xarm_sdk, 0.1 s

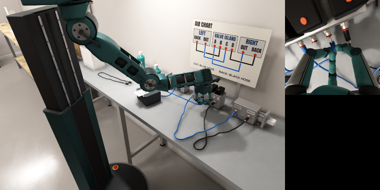R 519 333 918, 6 16 -98, 17 -97 -15, 4, tips 0 -6 148, 15 9 153, -6 4 150. Base. Camera 544 -605 1575, -32 77 -55, 94 34 -7
arm.set_servo_cartesian([518.6, 332.6, 917.5, -171.2, -4.8, 8.9])
arm.set_gripper_position(21)
arm.move_thumb(0.0, -5.6, 148.4)
arm.move_index(15.1, 8.7, 152.6)
arm.move_middle(-6.3, 3.6, 149.6)
base.move(0.0, 0.0, 0.0)

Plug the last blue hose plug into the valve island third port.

arm.set_servo_cartesian([526.1, 337.7, 918.5, -171.2, -5.8, 9.5])
arm.set_gripper_position(189)
arm.move_thumb(0.0, 16.7, 131.6)
arm.move_index(-25.9, -15.3, 116.6)
arm.move_middle(24.0, -13.5, 119.4)
base.move(0.1, 0.0, 0.0)
